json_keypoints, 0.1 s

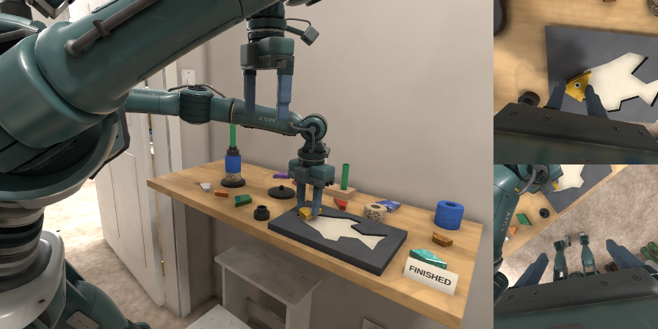R 402 -107 303, 0 0 -100, 0 -100 0, 110. L 573 -51 42, 0 0 -100, 22 -97 0, 36. Base. Camera 121 -583 357, 44 85 -28, 89 -45 1
{"right": {"points": [402.6, -107.4, 423.3, 402.6, -42.4, 303.3, 402.3, -172.4, 303.3]}, "left": {"points": [573.6, -50.5, 161.7, 579.7, -78.4, 41.8, 567.1, -23.5, 41.6]}, "base": [0.0, 0.0, 0.000]}

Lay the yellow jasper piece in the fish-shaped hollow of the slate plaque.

{"left": {"points": [573.7, -50.5, 156.7, 578.9, -74.8, 36.8, 567.9, -27.1, 36.6]}}
